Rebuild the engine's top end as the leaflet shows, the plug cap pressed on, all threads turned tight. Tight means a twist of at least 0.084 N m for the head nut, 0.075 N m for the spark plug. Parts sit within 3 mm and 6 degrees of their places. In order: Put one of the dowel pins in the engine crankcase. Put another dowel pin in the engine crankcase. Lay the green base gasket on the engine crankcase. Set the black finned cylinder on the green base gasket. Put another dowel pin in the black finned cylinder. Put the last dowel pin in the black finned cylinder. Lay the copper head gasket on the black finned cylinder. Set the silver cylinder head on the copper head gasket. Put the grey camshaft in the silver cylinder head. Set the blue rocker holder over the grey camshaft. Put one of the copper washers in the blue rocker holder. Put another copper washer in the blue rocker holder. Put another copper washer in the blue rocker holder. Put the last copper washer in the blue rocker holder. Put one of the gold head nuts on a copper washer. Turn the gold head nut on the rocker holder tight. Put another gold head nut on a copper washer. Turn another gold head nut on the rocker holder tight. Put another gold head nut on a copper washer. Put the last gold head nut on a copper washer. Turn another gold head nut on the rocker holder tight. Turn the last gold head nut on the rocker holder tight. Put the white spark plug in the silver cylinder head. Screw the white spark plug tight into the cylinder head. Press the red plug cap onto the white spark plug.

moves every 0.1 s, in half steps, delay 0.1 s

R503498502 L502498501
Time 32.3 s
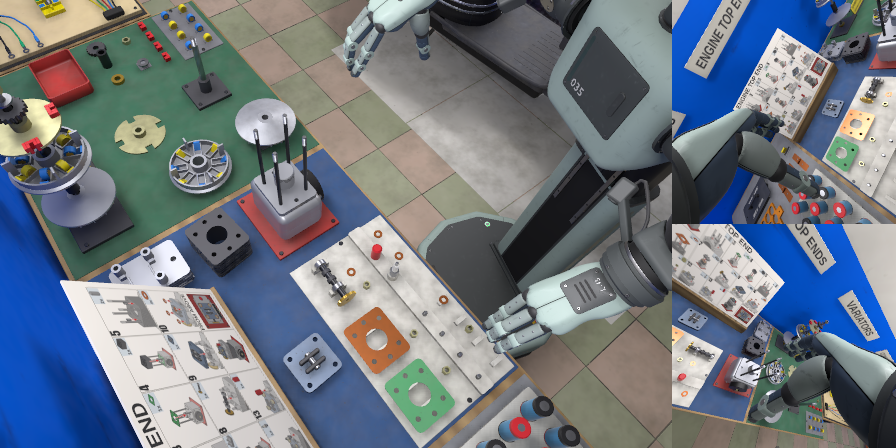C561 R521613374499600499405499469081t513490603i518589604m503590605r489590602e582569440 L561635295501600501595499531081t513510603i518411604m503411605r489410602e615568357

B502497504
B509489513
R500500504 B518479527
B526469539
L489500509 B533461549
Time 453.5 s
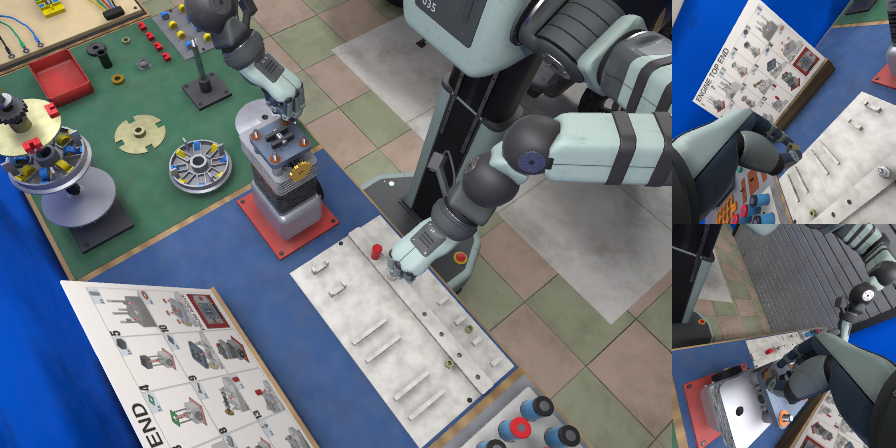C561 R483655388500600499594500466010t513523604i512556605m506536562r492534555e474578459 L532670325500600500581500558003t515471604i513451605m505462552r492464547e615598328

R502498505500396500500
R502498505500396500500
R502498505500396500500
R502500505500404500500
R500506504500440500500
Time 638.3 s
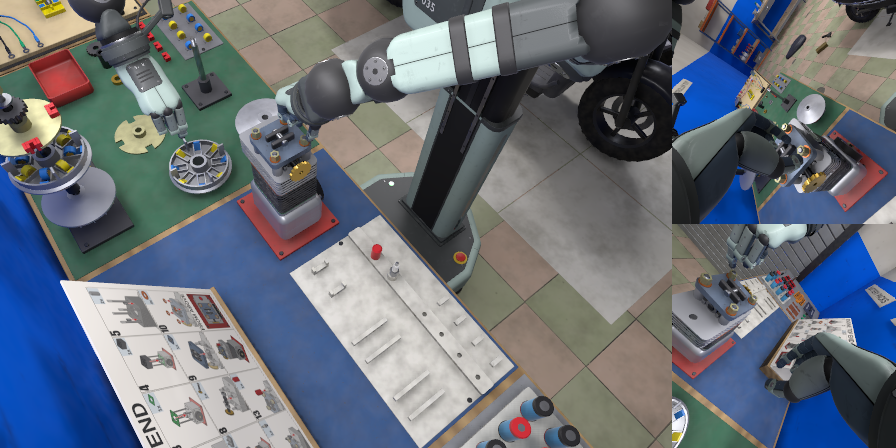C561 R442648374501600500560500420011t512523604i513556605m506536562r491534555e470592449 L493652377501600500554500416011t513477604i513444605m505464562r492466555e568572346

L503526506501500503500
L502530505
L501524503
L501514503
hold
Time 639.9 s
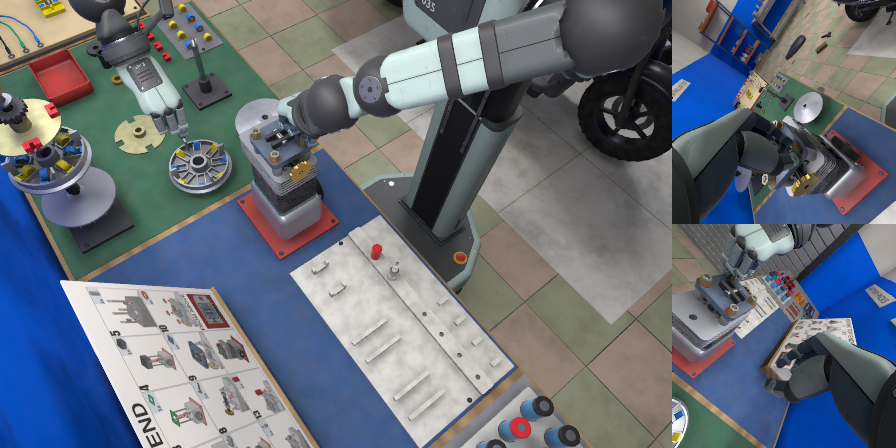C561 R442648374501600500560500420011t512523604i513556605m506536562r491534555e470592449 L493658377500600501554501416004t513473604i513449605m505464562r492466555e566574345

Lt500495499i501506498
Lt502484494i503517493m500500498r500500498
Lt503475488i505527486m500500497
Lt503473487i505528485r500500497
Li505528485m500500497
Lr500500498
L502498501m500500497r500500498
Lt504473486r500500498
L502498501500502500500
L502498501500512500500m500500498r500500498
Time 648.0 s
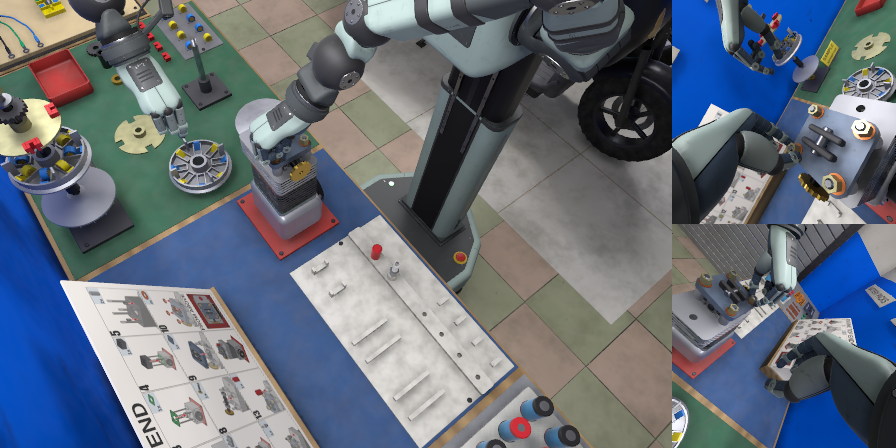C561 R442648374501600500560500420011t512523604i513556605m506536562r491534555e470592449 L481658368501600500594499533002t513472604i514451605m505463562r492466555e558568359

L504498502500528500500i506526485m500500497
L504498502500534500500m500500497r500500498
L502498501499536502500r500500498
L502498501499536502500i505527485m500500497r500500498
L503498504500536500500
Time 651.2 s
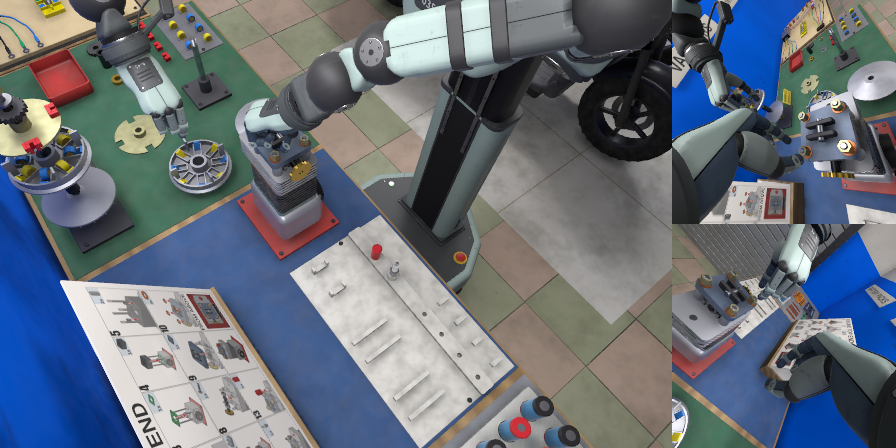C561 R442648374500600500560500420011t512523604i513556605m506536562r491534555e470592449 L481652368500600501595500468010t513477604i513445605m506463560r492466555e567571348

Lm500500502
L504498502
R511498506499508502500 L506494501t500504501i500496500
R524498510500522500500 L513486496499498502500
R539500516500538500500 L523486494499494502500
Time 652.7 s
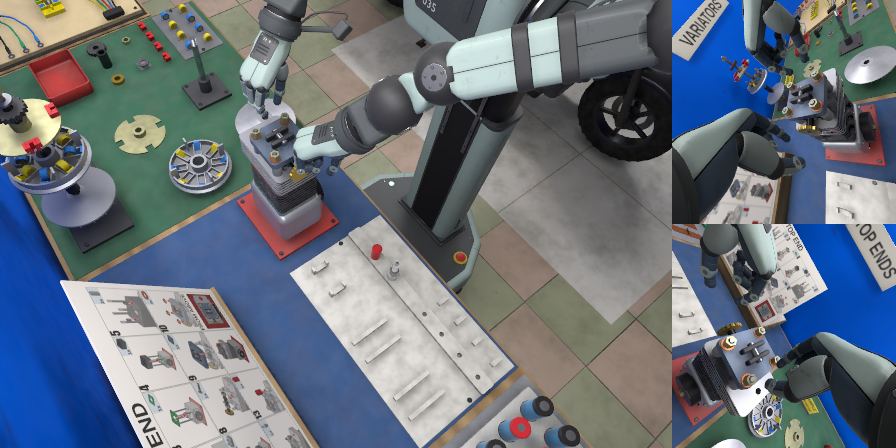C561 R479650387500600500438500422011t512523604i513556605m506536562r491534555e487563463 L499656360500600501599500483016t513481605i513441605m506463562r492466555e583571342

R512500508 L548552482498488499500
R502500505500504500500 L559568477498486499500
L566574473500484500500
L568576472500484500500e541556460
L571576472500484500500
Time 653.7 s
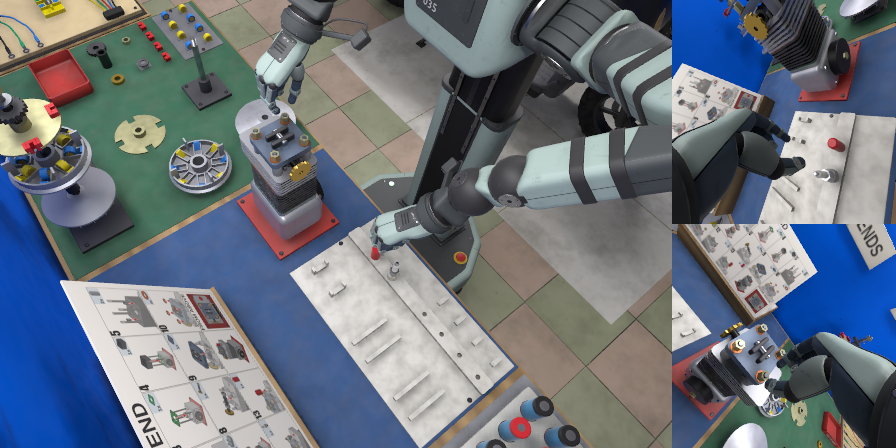C561 R483650388500600500426499432011t512523604i513556605m506536562r491534555e493561459 L532691345500600501600500509016t513481605i513441605m506463562r492466555e605595327

L518518496
hold
hold
hold
hold
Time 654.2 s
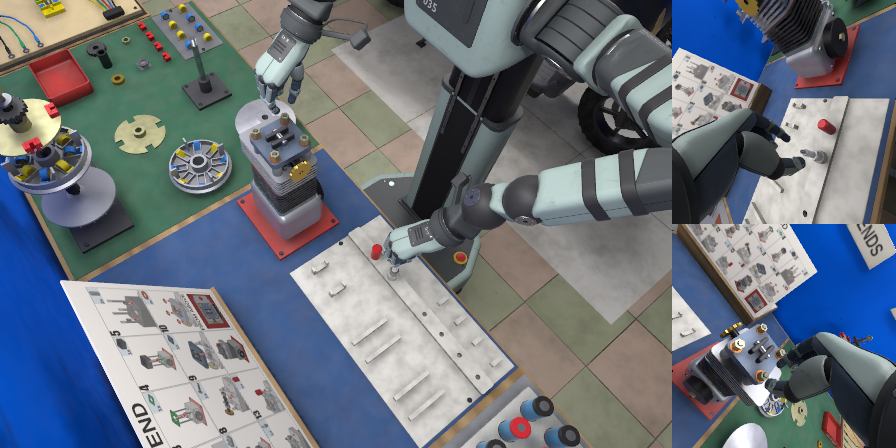C561 R483650388500600500426499432011t512523604i513556605m506536562r491534555e493561459 L536697343500600501599500512016t513481605i513441605m506463562r492466555e610600326

hold
R504498502 L499498502
hold
R501500503
hold
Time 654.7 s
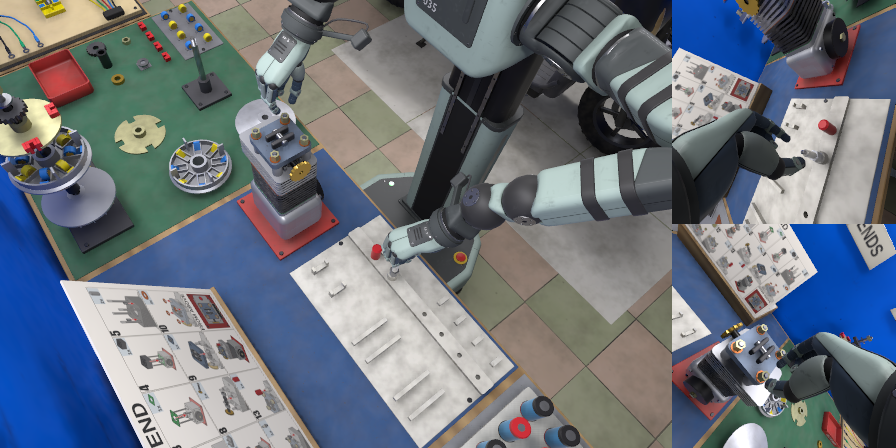C561 R483650388500600500426499432011t512523604i513556605m506536562r491534555e493561459 L536696343500600501599500512016t513481605i513441605m506463562r492466555e610600326

hold
R502510501500508500500
R504522502499516502500
R504530502499512502500 L501498503
R502530501500506500500
R501518503500502500500
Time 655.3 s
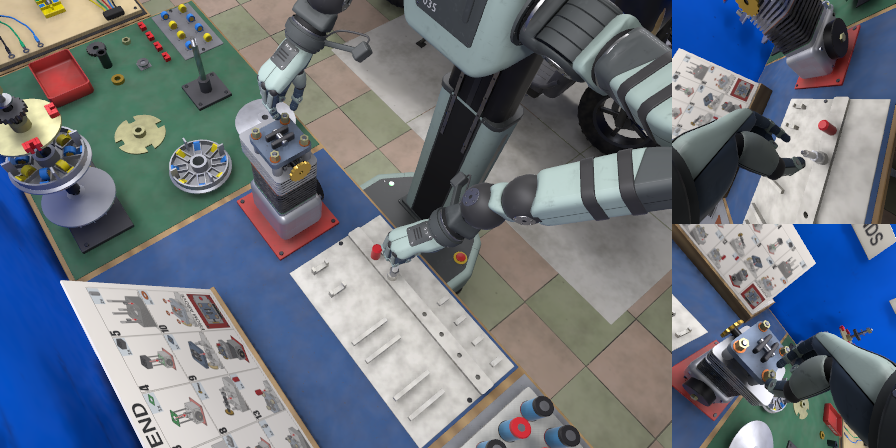C561 R484654388499600499422499438011t512523604i513556605m506536562r491534555e494562454 L536696343500600501599500512016t513481605i513441605m506463562r492466555e610600326

R500506504
hold
hold
R501498503t500501500i499499500
R499498502t500504500i500496500
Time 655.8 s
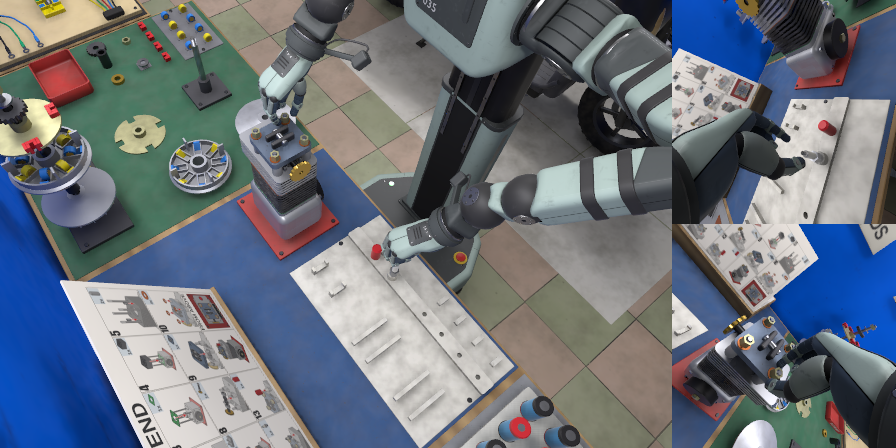C561 R484657388499600500421499439011t512523604i513556605m506536562r491534555e494563452 L536696343500600501599500512016t513481605i513441605m506463562r492466555e610600326

Ri500495500
Rt500504500i500495500
Rt500504500i500495500
Rt500504500i501495500
Rt501505499i501494498
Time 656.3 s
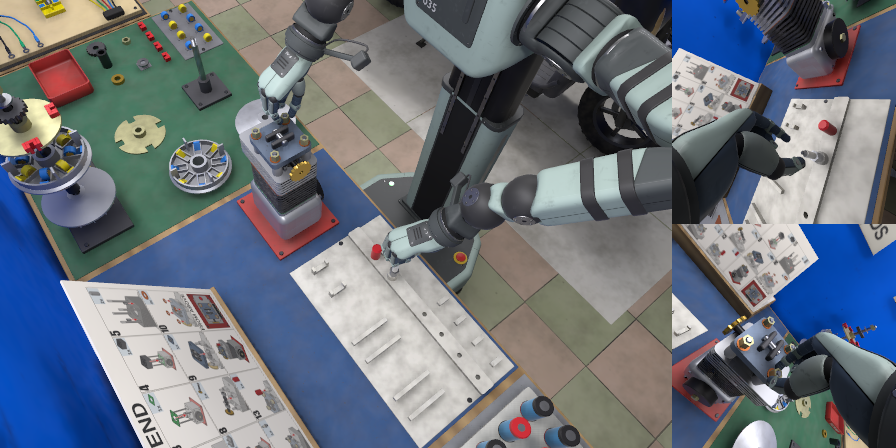C561 R483657388499600500421499439004t513527604i513551606m506536562r491534555e494563452 L536696343500600501599500512016t513481605i513441605m506463562r492466555e610600326

R500500504500502500500t502516494i503483493m500500498r500500498
R500500504500514500500t503526488i505474486m500500497
R500498504500528500500t504528486i506472484r500500497
R501498503500536500500t504529486i506471484m500500497
R501498503499536502500m500500497r500500498
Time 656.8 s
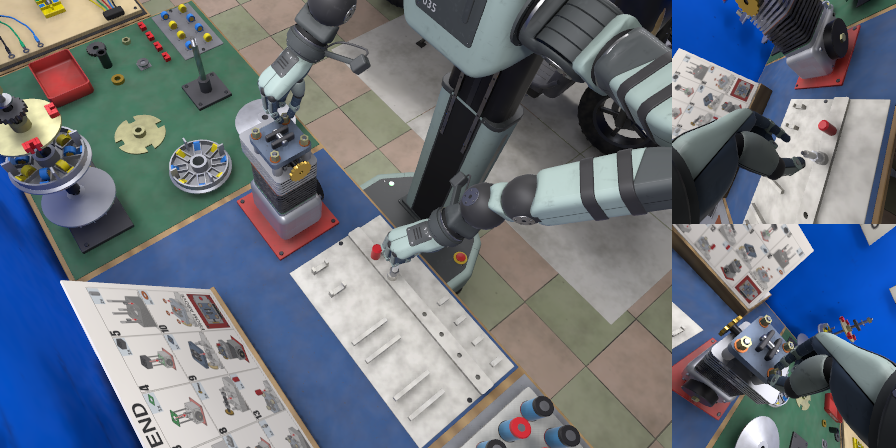C561 R483657388499600500415499447001t512529604i514548605m506537560r491534553e496563449 L536696343500600501599500512016t513481605i513441605m506463562r492466555e610600326

R500498504499536502500r500500498
R500498504500536500500m500500497r500500498
R502498505500536500500
R502498505500534500500t510529485i505473485m500500498r500501498
R501498507500534500500m500500498r500501498
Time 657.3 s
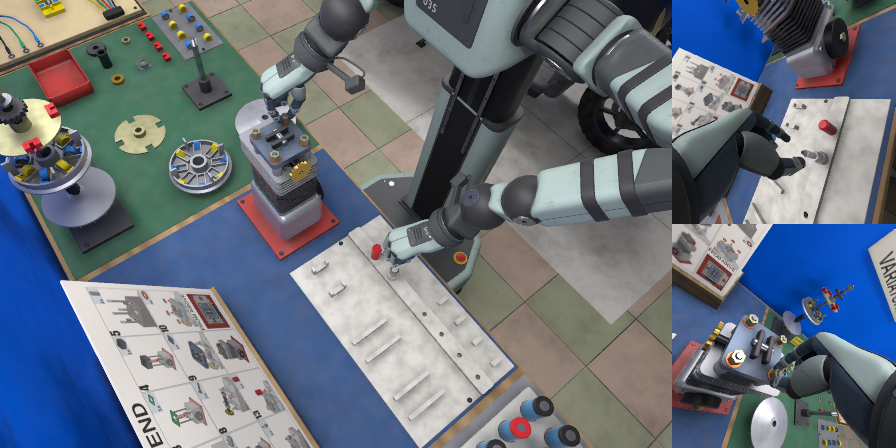C561 R483657387499600500402499478000t508529604i514547605m506537555r491534550e503564441 L536696343500600501599500512016t513481605i513441605m506463562r492466555e610600326

R501498507500534500500
R501498507500522500500
Rt514528486m500501499r500501499
hold
Rt516528486r500501499
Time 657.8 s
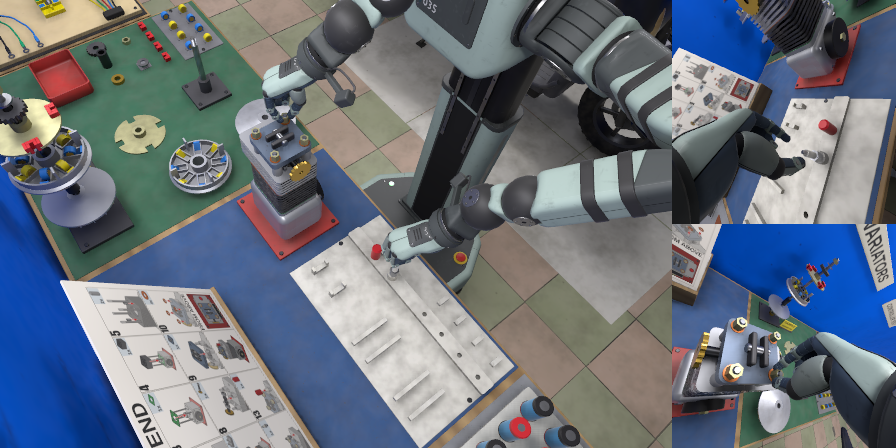C561 R483657387499600500400499501000t505530603i515547605m506537553r491535548e506566436 L536697343500600501599500512016t513481605i513441605m506463562r492466555e610600326

L501502503500498500500
L501522503498492499500
Rt517529485 L501546503498488499500
L503556504500488500500
L503552504500490500500
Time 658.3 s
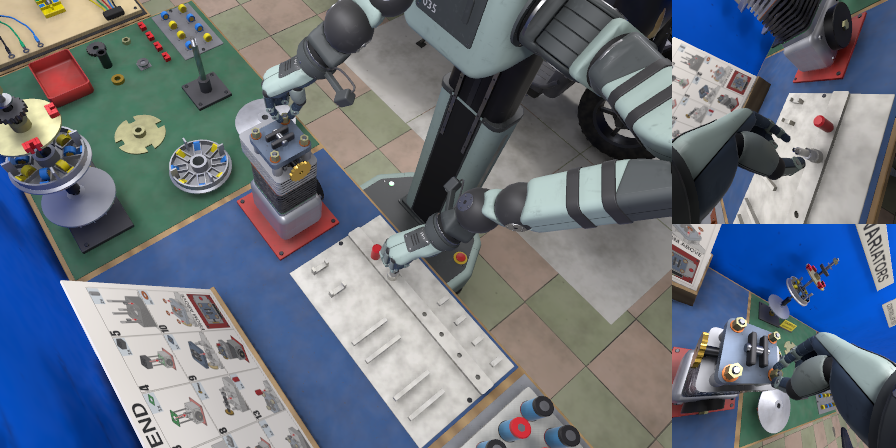C561 R483657387499600499400499500000t506530603i515547605m506538553r491536547e506566436 L536703343500600500598500518016t513481605i513441605m506463562r492466555e606603325

L501540503
Rt518530484i505474485 L501530503
Rt498520489i504475485 L500514504
Rt494509496i505477487
Rt492504499i504479488
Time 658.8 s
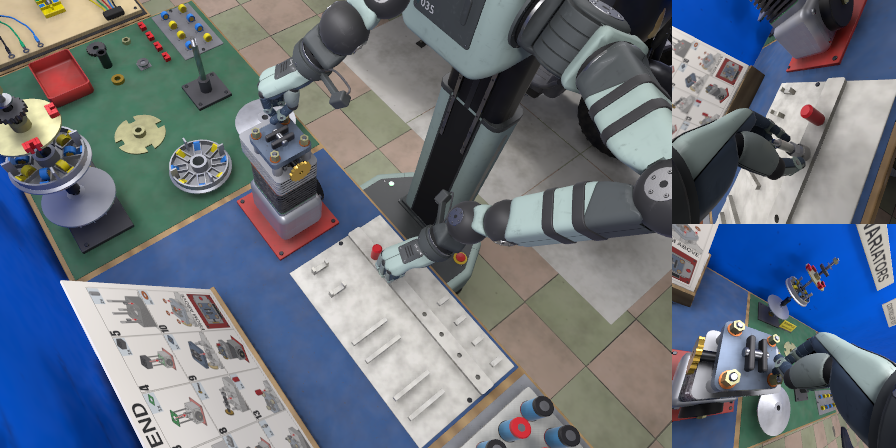C561 R482657387499600499400499501000t523551594i515540602m506538553r491536547e506566436 L535712343500600501598499522016t513481605i513441605m506463562r492466555e600610323

hold
Rt493505497i505478486 L504498505
hold
hold
Rt492501500i504481489m500501498r500501499 L504496505
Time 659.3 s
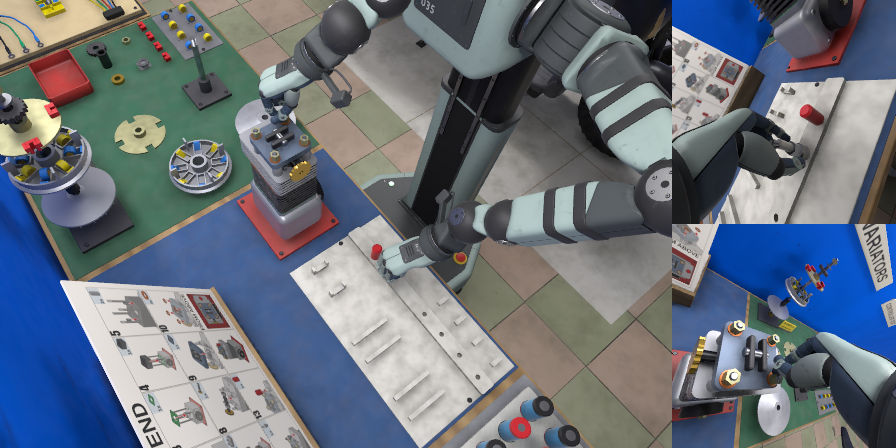C561 R482657387498600499400498501000t523551595i515541603m506538553r491536547e506566436 L535712343500600501598500522016t513481605i513441605m506463562r492466555e601610323

Rt492494504i502489494r500501498
Rt491486507i500497498 Lt500494500i500503500
Rt491482508i499503499 Lt500493500i500507500
R509498509i498501499m500499502r500499502 Lt500493499i500510500
Rm500499504r500499503 Lt500494500i500505500
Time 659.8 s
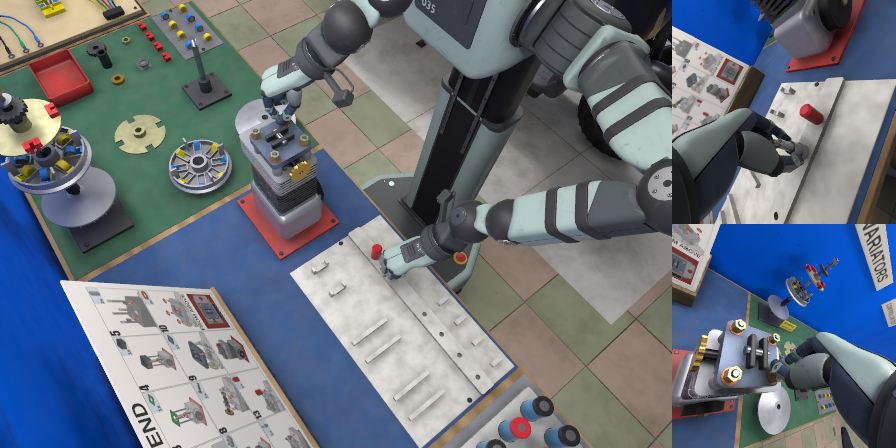C561 R483657387499600499400499501000t520541601i514546604m506539551r491537545e506566436 L536712343500600501598500522009t513476605i513445605m506463562r492466555e601610323

Rt495499500i500492497m500499505r500499504 Lt500497500i500504500
Rt497510495i503481492 Lt500492497i501508497m500500499
Rt498520488i505473485m500500501r500500501 Lt501484494i503516494m500500497r500500498
Ri505474485m500500498r500500499 Lt502479491i504521490
Rt498515491r500500498 L502492505m500500497r500500497
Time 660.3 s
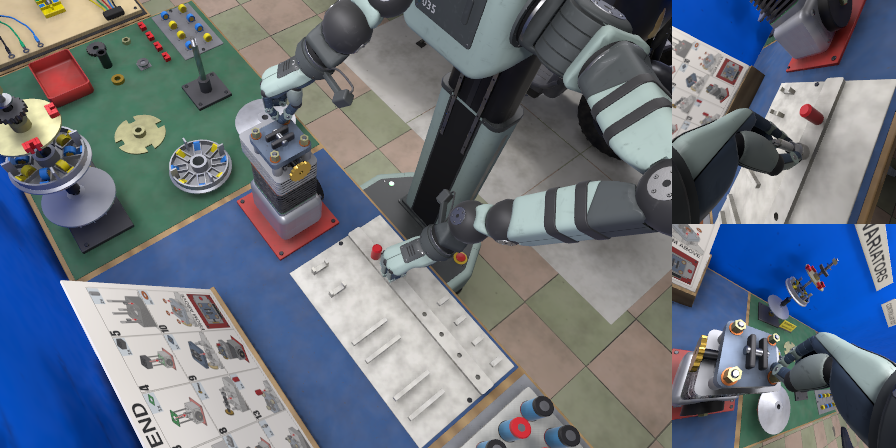C561 R483657387499600499400499501000t520542600i515544604m506537556r491536549e506566436 L536712343500600501598500522004t513472604i513449605m506463560r492466554e601610323

Rt497515491i504475486m500500498 L503486504t502479492i503521491m500500497
Rr500501499 L504480505r500500498e510494503
Rm500500499r500501499 L504478505m500500497r500500498e510492503
L503482504t504479491r500500498e504492502
Rt497516491i505475485 L503490504e497496501
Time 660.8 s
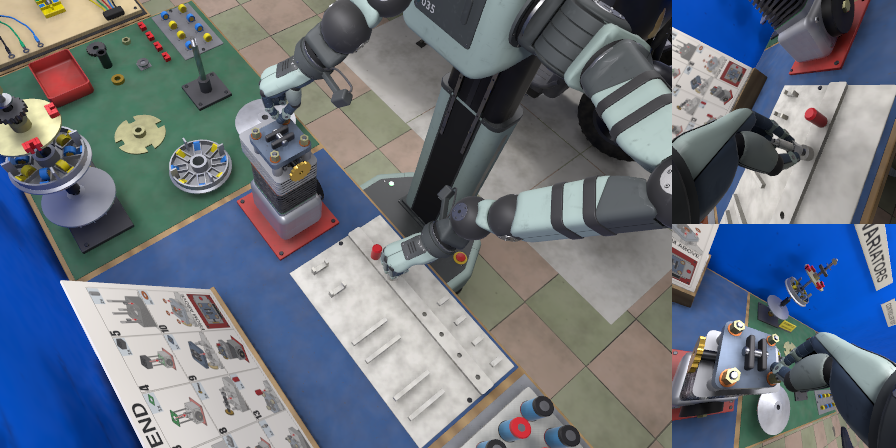C561 R482657387499600499400499501000t520542600i515543604m506537553r491536547e506566437 L536709343500600501598500522003t511472604i517450605m506463556r492466551e603608323

L502494505t506479491i500521490m500500498r500500498
hold
Rt496516490 Lt507480492m500500498r500499498
Ri506474485
Rt495514492
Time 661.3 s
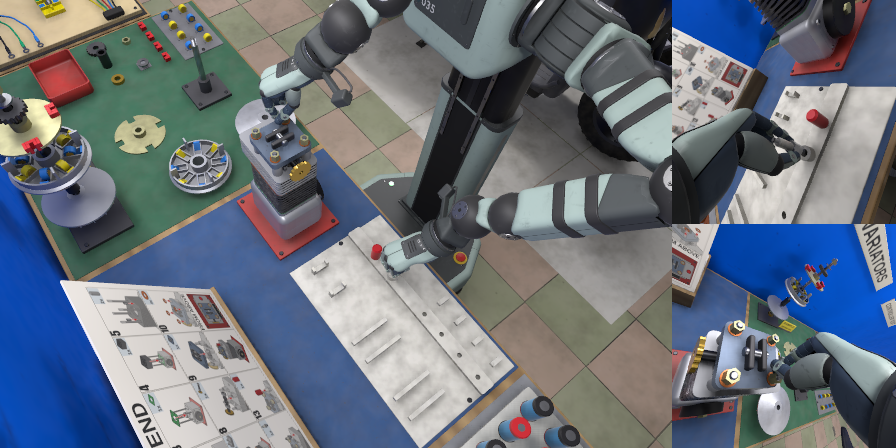C561 R482657387498600499400498501000t522545599i514543604m506537553r491536547e506566436 L536708343500600501598500522003t513472604i515449605m506463553r492466548e604608324

Ri506474484 L504496505
Ri506474484 L506496505m500499500r500499499
Rt494511493i505476486m500501499r500500499
Rt494504498i503484493m500500498r500501498
Rt493496501i501492497m500500498
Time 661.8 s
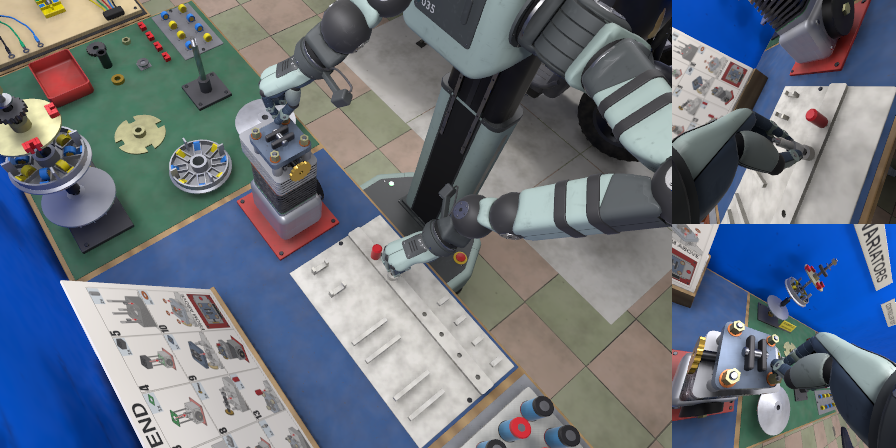C561 R482657387498600499400498501000t522546599i514542605m506538553r491537546e506566436 L536708343500600501598500522004t515472604i515449605m506462553r492464547e604608324

Rt494492502i500496499m500500498 L502498505
Rt494489502i499500500m500500501r500499501
Rt493485503i498507501m500499504r500499505
Rt495483503i498511501m499499508r500498506
Rt495486502i498510500r500498508
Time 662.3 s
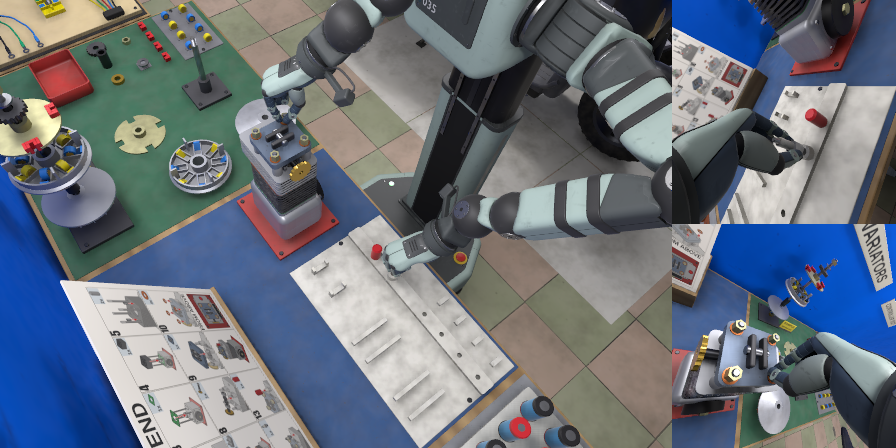C561 R483657387499600499400499501000t518533602i513550607m506537554r492536548e507566437 L536708343500600501598500522004t515472604i515449605m506462553r492464547e604608324

Rt496491501i499507499r500498506
Rt498497500i499503499m500500502
Ri499501500m500500502
R500498500
R501486503t499501501m500500502
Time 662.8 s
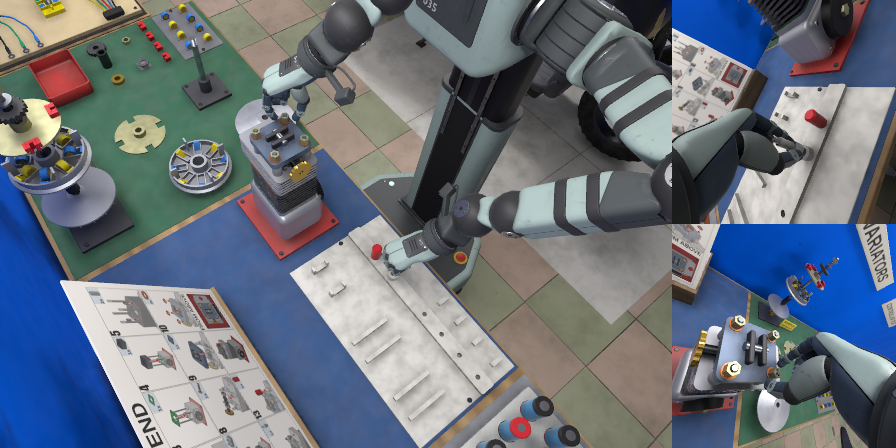C561 R483657388499600500400499500013t513522603i512558606m505537560r492533555e506566436 L536708343500600501598500522004t515472604i515449605m506462553r492464547e603608324

R502472505t500501501m500500502
R502468505e498490512
R500472504i499499500
R501484503
R501494503
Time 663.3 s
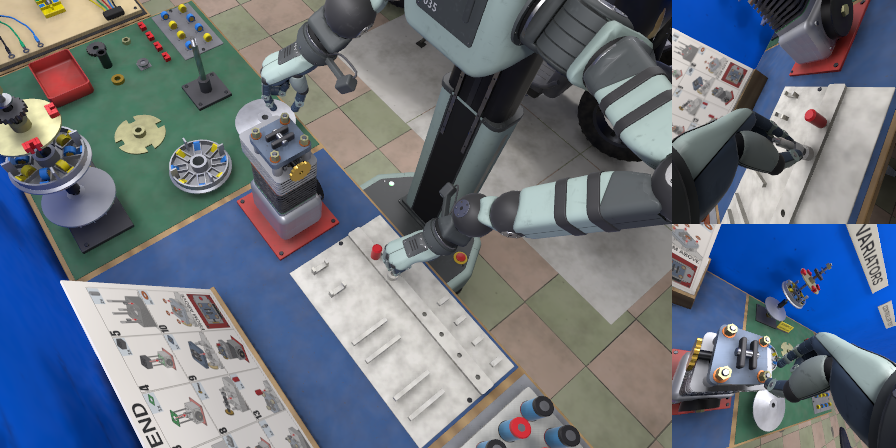C561 R483651388499600500400499500012t513523604i512558607m505537562r492533555e506564439 L536708343500600501598500522004t515472604i515449605m506462553r492464547e603608324

R501498503
hold
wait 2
R500500504
R497500505
hold
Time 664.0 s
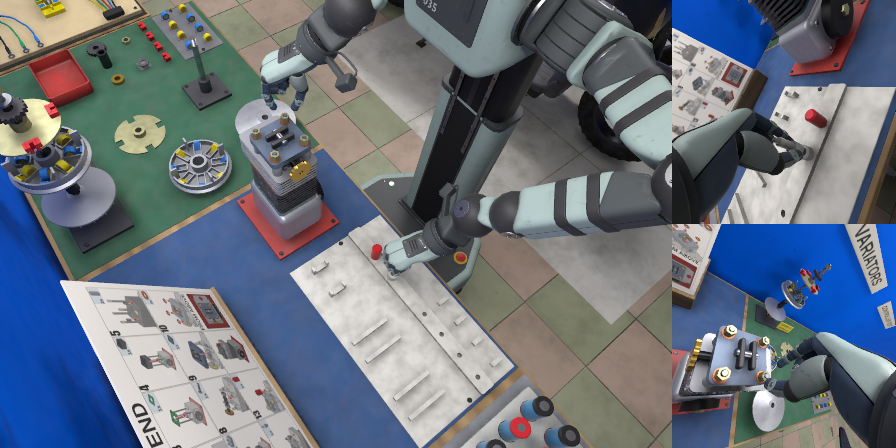C561 R483650388499600500400499500012t513523604i512557607m505537562r492533555e507564440 L536708343500600501598500522004t515472604i515449605m506462553r492464547e603608324

hold
hold
Le509508500
Le522520500
Le529528501
Le530530502
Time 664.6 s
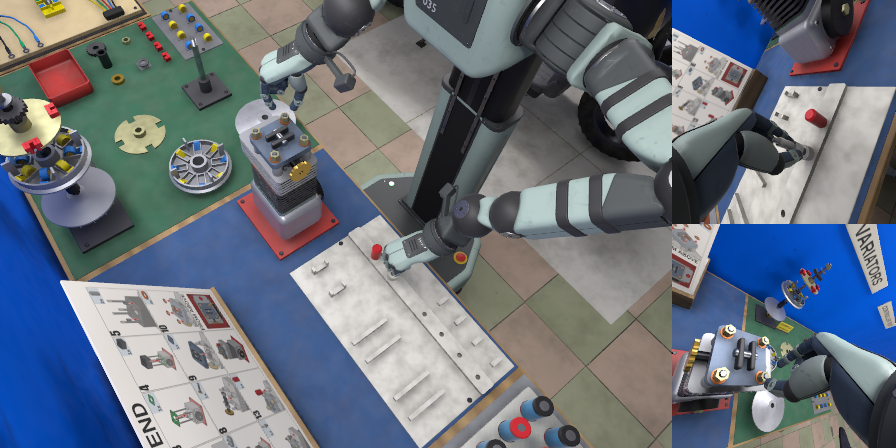C561 R483651388499600500400499500012t513523604i512557607m505537562r492533555e506564440 L536708343500600501598500522004t515472604i515449605m506462553r492464547e606610324

Le526526502
R493498501500488500500 L501486503
R484498496500472500500 L498470504500498500500
R468498492500452500500 L485452512500494500500e499480502
R456496489498436499500 L468436522500492500500
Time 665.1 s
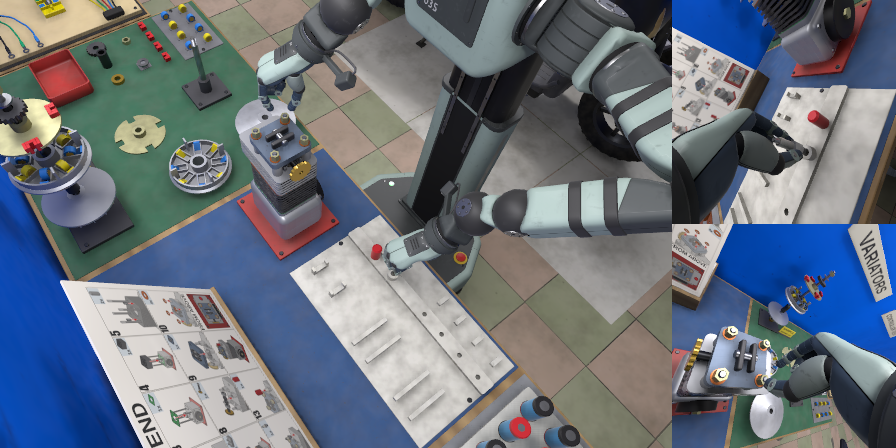C561 R482650387499600500400499491012t513523604i512557607m505537562r492533555e505563442 L536705343500600501598500522004t515472604i515449605m506462553r492464547e612613324

R448496487499420497500 L454422532500488500500
R443496484501410498500 L445416537498484499500
R439496482500406500500 L440416541498484499500
R440494480498406499500 L439414543500484500500
R443494479498406499500 L444414543502482501500
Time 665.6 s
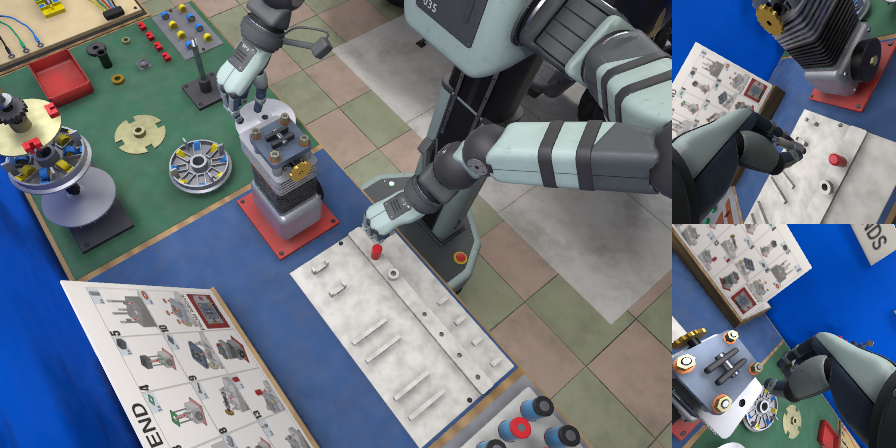C561 R468650382500600500433500426012t513523604i512557607m505537562r492533555e486565460 L524685351500600500595500533004t515472604i515449605m506462553r492464547e593595326

R445494480499406502500 L448414543502482501500
R445494480499406502500 L449414546500482500500
R443494479500406500500 L447414545500482500500e448430574
R447494481500412500500 L447416545502482501500
R454496480498420499500 L448418543502482501500
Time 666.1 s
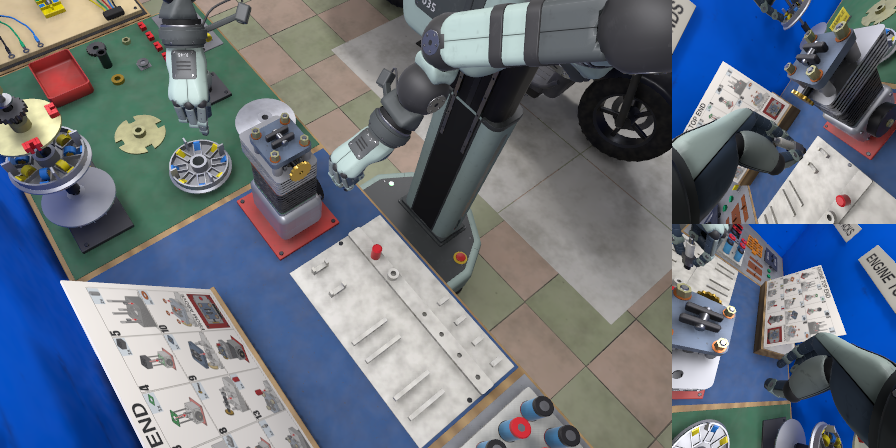C561 R451648376499600500513500401012t513523604i512557607m505537562r492533555e473578463 L509663362501600499588500547004t515472604i515449605m506462553r492464547e574571345

R467496485498438499500 L457432539500486500500
R480496492500456500500 L467450533500488500500
R490494497499476502500 L473462526500490500500
L473466526500492500500
L474474525500492500500
